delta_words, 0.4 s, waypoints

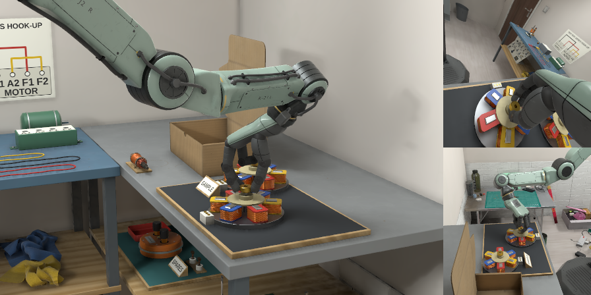R 53 463 1471, 0 100 0, -90 0 45, 20, tips 19 37 148, 30 76 150, 8 76 149, -13 49 73. Camera 550, 0 25 97, 100 0 0

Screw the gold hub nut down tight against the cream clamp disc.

R left 1 cw 37 close 16t502513496i499492498m499494498r500502495
